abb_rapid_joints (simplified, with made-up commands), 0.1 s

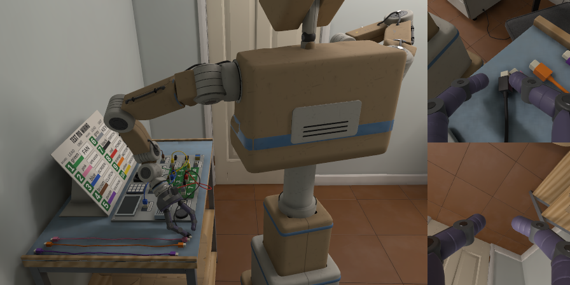R joints 112 42 -113 136 -71 -5 76, 321 -254 231, 17 4 -98, -26 97 0, 26, tips 0 -21 146, 0 21 147. L joints 56 64 -123 92 -54 26 53, 20 376 26, -64 -43 -64, -55 83 0, 20, tips 0 19 146, 0 -18 146. Torso joints 659. Base. Camera -842 430 772, 88 -16 -45, -20 -98 -5
T_ROB_R: MoveAbsJ [111.7,42.5,-112.7,135.7,-71.1,-4.5,75.9], v10, fine, tool0;
T_ROB_R: g_MoveTo 25.6;
T_ROB_R: Set_thumb [0.0,-21.4,146.2];
T_ROB_R: Set_index [0.0,20.9,146.5];
T_ROB_L: MoveAbsJ [55.9,64.3,-122.9,92.2,-53.9,25.9,53.5], v10, fine, tool0;
T_ROB_L: g_MoveTo 19.8;
T_ROB_L: Set_thumb [0.0,18.6,145.8];
T_ROB_L: Set_index [0.0,-17.8,146.1];
Set_torso [658.8];
Set_base [0.0,0.0,0.0];

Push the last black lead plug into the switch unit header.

T_ROB_R: g_MoveTo 25.8;
T_ROB_R: Set_thumb [0.0,-22.0,146.2];
T_ROB_R: Set_index [0.0,21.8,146.6];
T_ROB_L: MoveAbsJ [55.9,64.2,-122.8,92.3,-53.8,25.8,53.7], v10, fine, tool0;
T_ROB_L: g_MoveTo 20.0;
T_ROB_L: Set_thumb [0.0,18.6,146.0];
T_ROB_L: Set_index [0.0,-18.3,146.3];
